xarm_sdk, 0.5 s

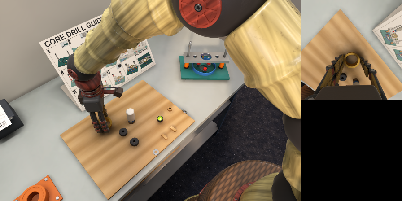R 605 135 43, 0 -1 -100, 76 -64 1, 56. Camera 170 294 700, 46 -42 -78, -69 -72 -1
arm.set_servo_cartesian([604.9, 135.5, 42.8, 179.6, 0.5, 49.9])
arm.set_gripper_position(364)

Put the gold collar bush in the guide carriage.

arm.set_servo_cartesian([603.3, 127.4, 86.7, 180.0, 0.3, 50.4])
arm.set_gripper_position(299)
